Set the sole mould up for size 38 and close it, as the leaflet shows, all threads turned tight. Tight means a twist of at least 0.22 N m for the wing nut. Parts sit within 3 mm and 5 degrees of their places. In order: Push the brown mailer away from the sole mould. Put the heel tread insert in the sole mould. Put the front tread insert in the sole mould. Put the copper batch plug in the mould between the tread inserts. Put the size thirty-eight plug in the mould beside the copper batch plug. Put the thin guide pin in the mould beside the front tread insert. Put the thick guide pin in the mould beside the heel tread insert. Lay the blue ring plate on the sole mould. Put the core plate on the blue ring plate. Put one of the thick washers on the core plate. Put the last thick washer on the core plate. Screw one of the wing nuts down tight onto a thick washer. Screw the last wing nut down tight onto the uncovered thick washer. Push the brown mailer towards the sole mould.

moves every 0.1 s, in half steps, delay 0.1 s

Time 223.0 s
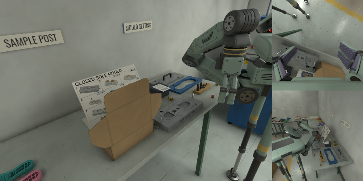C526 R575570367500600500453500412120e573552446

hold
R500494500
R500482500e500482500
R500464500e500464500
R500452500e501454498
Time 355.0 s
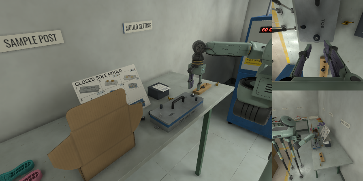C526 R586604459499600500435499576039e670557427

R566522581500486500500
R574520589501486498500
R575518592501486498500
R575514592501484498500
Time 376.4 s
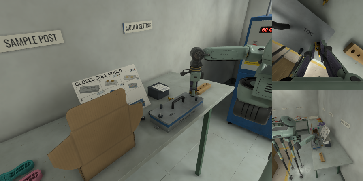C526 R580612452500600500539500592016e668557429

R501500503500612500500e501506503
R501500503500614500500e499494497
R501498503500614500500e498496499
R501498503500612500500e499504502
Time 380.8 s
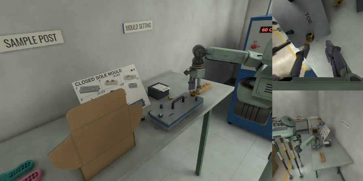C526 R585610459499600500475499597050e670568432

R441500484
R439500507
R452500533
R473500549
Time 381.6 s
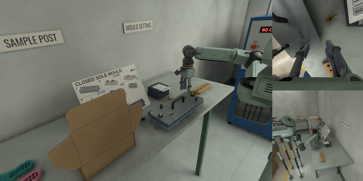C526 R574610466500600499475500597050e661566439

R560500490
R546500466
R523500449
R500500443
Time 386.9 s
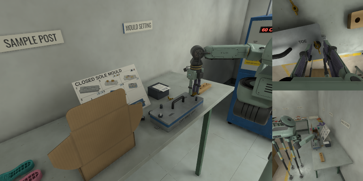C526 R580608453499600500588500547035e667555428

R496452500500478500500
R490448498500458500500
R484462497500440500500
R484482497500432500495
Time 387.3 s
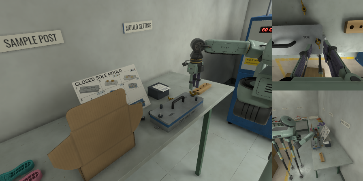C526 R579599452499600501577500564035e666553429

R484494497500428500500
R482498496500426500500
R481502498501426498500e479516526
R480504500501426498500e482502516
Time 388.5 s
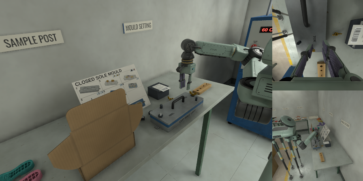C526 R566600453500600500431500572030e653561443

R475510511500426500500e479500512
R474510512500428500500e477508516
R473514516500426500500e477508516
R473516521500426500500e479500512
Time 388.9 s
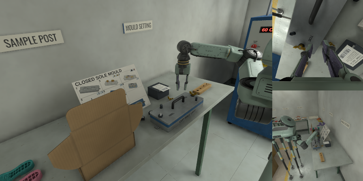C526 R561602456500600500404500527030e648562446

R474518523502426501500e475510515
R473522525502428501500e476522520
R473526529500428500500e475510515
R472528533500428500500e474506514
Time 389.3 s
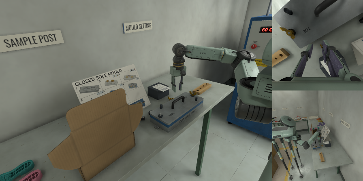C526 R555607461500600500403500475030e643564449

R472530533502430501500e473518516
R473532529502436501500
R481534522502452501500
R489528515502470501500
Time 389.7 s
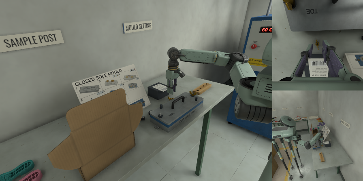C526 R550614467500600500423500436030e637569453

R495518506
R499506502500496500500
hold
R500498500500500500500
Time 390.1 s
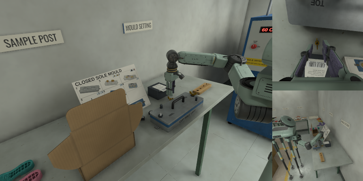C526 R549616468500600500428500431030e637571453

R500500500
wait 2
R498512504500496500500
R497526507500492500500
R497534507500492500500
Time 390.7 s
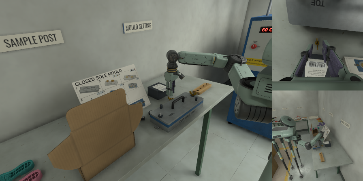C526 R549618468500600500429500429030e637572454

R499534506500494500500
R499534502
R499532502
R500528500
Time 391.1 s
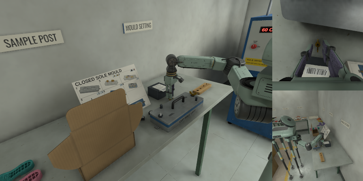C526 R548624469500600500432500427030e637575454

R500524500
R500514500
hold
R500500500
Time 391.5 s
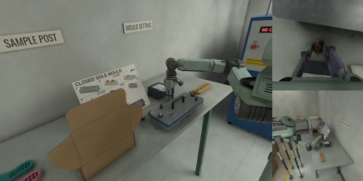C526 R548629469500600500432500427030e637578454

R500500500500500500477
hold
hold
hold
hold
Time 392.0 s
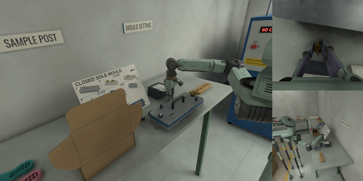C526 R548629469500600500432500427019e637578454

hold
hold
hold
hold
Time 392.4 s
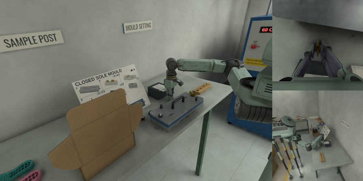C526 R548629469500600500432500427016e637578454

hold
R500486500
R501470498
R500452491500496500500
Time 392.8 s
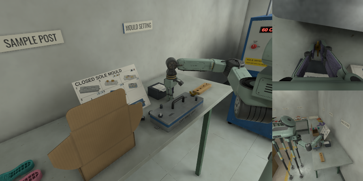C526 R548626469500600500432500427015e637576454

R498442481500490500500
R498432462500482500500
R496432446500476500500
R494430427500468500500
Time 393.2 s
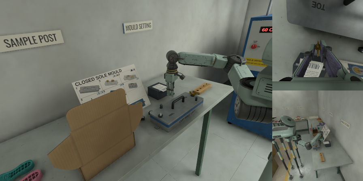C526 R548613462499600501441500419015e637570453

R488428415498460499500
R481432412498458499500
R471442419498460499500
R457454425500462500500
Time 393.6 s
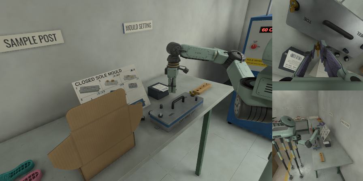C526 R544599445499600500466500406015e631564453

R447464429500462500500
R440478430498462499500
R436488424498460499500
R439502417500458500500e418486502
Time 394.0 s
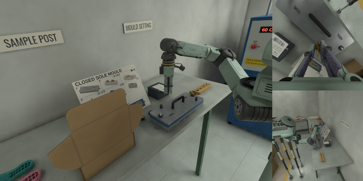C526 R534593432500600500489500401015e619560455

R444512411500456500500
R457518416499460502500
R464520424499464502500
R474522442499474502500
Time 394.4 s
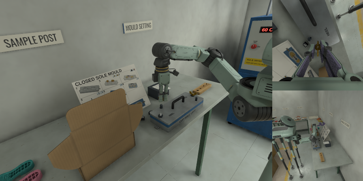C526 R523597412500600501523501403015e599559454

R482526454499480502500
R491530472500488500500
R493528486500494500500
R498518495
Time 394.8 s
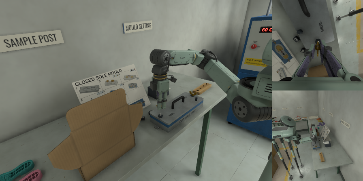C526 R520602405500600501532501405015e593561454

hold
hold
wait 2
R500500500500498500500
hold
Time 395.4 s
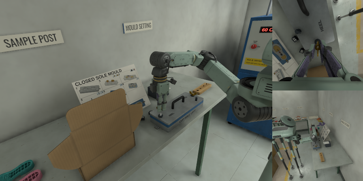C526 R520603405500600500532500405015e593562455

hold
R499508502
R499518502
R499524502
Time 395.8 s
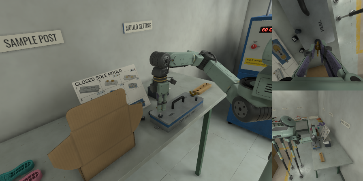C526 R520604405500600500533500406015e593563455

R500522500
R501522498
R500520500
hold
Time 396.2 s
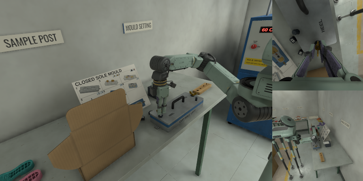C526 R520608405500600500533500406015e593565455

R500504500
hold
hold
R500506500
R500512500
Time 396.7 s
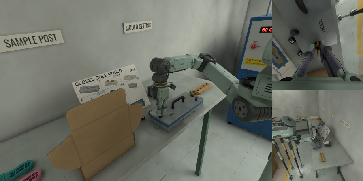C526 R520610405500600500533501406015e593566456

hold
hold
R500504500500514500509
R500504500500532500500e508484497
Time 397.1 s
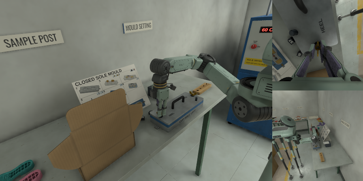C526 R520611405500600500532500405015e593566456

R500504500500562500500
R500502500500590500500
R498502499499604502507
R497500501499606502500e510472492
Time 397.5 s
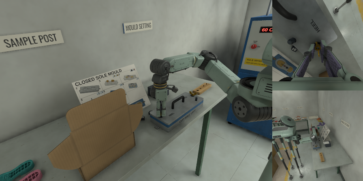C526 R520612405500600500482500402016e596559454

R497500501500608500500e504486495
R497500501500608500500e497508503
R498500499499608502500
R498500499499608502500e503496499
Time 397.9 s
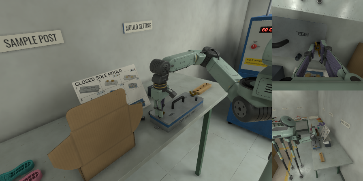C526 R520612405500600500418500442016e596557453

R497500501499608502500e503498499
R497500501499606502500e496514505
R497500501499608502500e500500500
R497500501499608502500e501498498
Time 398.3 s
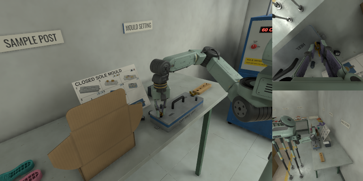C526 R520612405500600500401500516016e596557454

R497500501502608501500e501496498
R497500501500606500500e495510502
R497500501499606502500e500500500
R497500501501608503500e499506502
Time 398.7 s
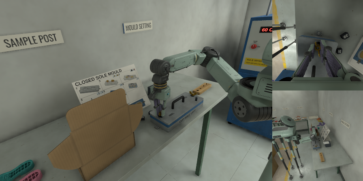C526 R520612405500600500440500580016e596557454

R497500501502610501500e501494498
R497500503500606500500e499496497
R497500503500608500500e501494498
R497500503502610501500e496512505
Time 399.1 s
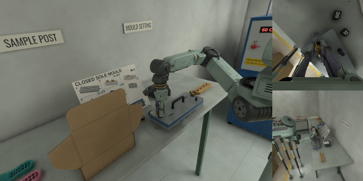C526 R520612405500600500514500599016e596557453

R497500503502608501500e500498500
R497500503502608501500e499504502
R497500503502608501500e503494499
R498500504500600500540e503496499
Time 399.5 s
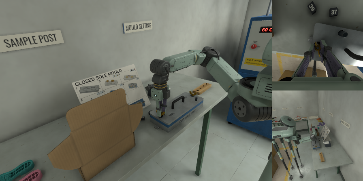C526 R520612405500600500579500561016e596557453

R498500504500552500500
R499500502502494501500
R501498503502440501500
R500498500502404501500e485544513
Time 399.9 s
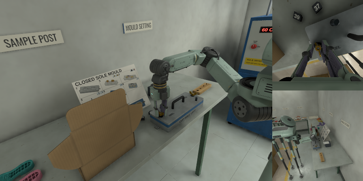C526 R520612405500600500594500535030e596557453

R500500500500390500500
R500500500500386500500
R500500500500386500500e495512502
R498500499502388501500
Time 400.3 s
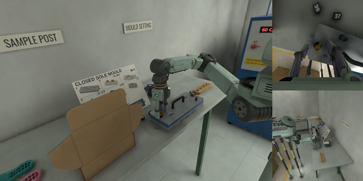C526 R520612405499600500545501589056e594567456

R500500500503388499500e498494499
R500500500500384500500e498500499
R500500500500388500500e503490497
R500500500500388500500
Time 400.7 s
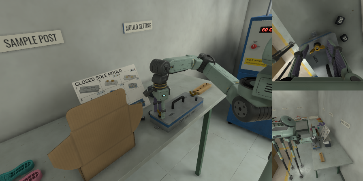C526 R520612405500600500456500590056e593566456

R500500500502390501500e501494498
R500500500500390500500e500498500
R502498501500388500500e501496498
R500500500500394500500e500500500
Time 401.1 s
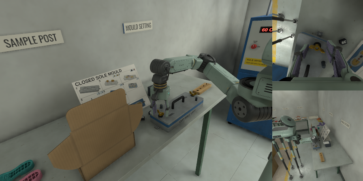C526 R520612405500600500409499541056e593566456

R500500500502430501500
R500500500
R500500500500496500500
hold
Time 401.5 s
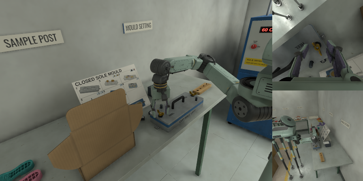C526 R520611405499600500400499491056e593567456

R497500497500500500494
R489496475
R477492454
R461492456
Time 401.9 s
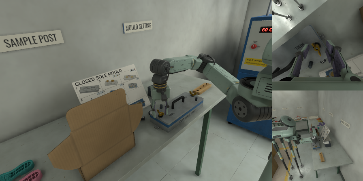C526 R519611402499600500400499491050e589565455

R447496476
R444498503
R450500528
R468500549
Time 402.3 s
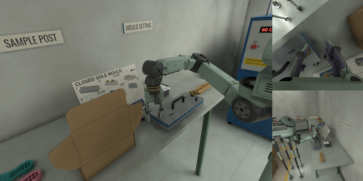C526 R508610399500600500400500491050e580564452

R489500561500500500500
R517500559
R536500545
R553500520
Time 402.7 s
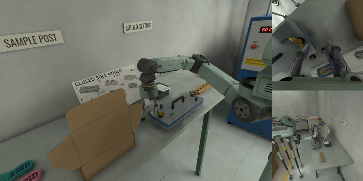C526 R507610409500600500400500491050e584566454

R557500495
R550500468
R532502451
R505500441
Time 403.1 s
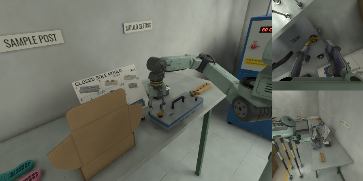C526 R518610407499600500400499491050e593566456

R483500441
R460500457
R447500480
R445500510
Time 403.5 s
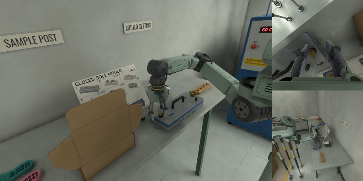C526 R515610398500600501400500491050e585564453

R452500533
R471500553
R494500561
R520500558
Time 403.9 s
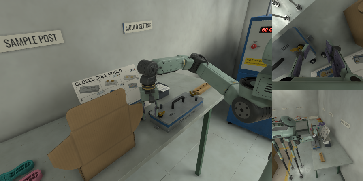C526 R506610405500600500400500491050e582565453

R542500539
R555500514
R557500491
R545500465
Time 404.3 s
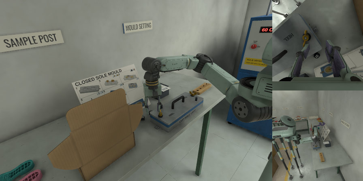C526 R513610411499600500400499491050e590566455

R527500446
R500500438
R478500442
R458500463
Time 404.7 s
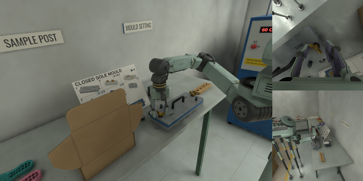C526 R518610401499600501400499491050e588563454

R445500486
R447500515
R454498538
R477500555
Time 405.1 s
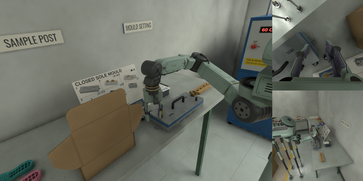C526 R508610399500600500400500491050e580563452

R500500562
R526500554
R545500536
R555500510
